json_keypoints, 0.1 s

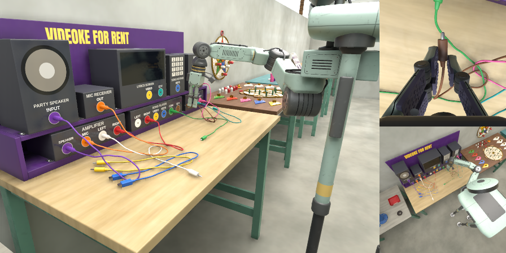R 706 -60 103, 14 4 -99, 22 -98 -1, 13. Base. Camera 102 976 369, 49 -82 -31, -86 -52 1
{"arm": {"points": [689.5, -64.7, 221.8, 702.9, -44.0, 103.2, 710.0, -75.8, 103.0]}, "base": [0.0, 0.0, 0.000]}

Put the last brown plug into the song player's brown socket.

{"arm": {"points": [718.1, -85.6, 201.1, 736.2, -75.7, 82.5, 736.5, -95.7, 82.5]}}
